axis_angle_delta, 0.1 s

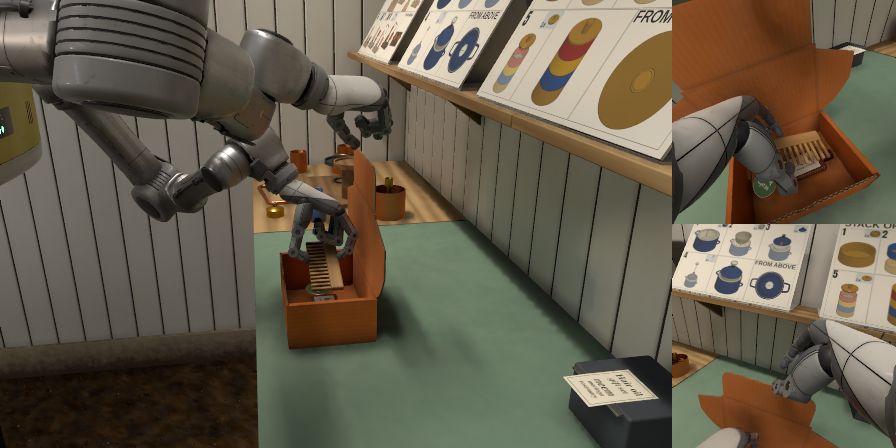R 661 16 1118, 25 52 -82, 95 5 32, 11, tips 15 31 134, 16 70 135, 7 47 80, -11 44 71. L 591 36 899, 2 -34 -94, -100 -4 0, 29, tips 14 -19 123, 17 -80 124, 7 -49 69, -11 -47 61. Base. Camera 532 -886 1304, 8 94 -35, 100 -9 -1

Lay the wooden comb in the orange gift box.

right position: 0.0 0.0 0.0; rotation: -0.24 -0.71 -0.66 0.1; thumb: 0.0 0.0 0.0; index: 0.0 0.1 0.0; middle: -0.1 0.0 -0.1; ring: 0.0 0.0 0.0
left position: 0.2 -1.1 -0.3; rotation: -0.44 -0.90 0.01 0.2; gripper: 1.4; thumb: 0.1 -1.2 -0.2; index: 0.2 1.3 -0.4; middle: 0.0 0.0 0.0; ring: 0.0 0.1 0.0
base: 0.0 0.0 0.0
